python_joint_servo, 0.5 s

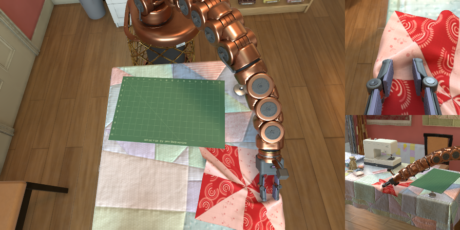R joints -40 26 5 9 114 -9 79, 858 381 19, 82 3 -57, 4 -100 0, 28. Torso joints 503. Camera 890 116 759, -41 -6 -91, 2 100 -7
arm.servo_j([-0.704, 0.461, 0.091, 0.162, 1.982, -0.151, 1.382])
arm.gripper.move(0.028)
torso.move(0.503)

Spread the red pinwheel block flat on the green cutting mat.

arm.servo_j([-0.842, 0.403, 0.224, 0.228, 1.609, -0.132, 1.620])
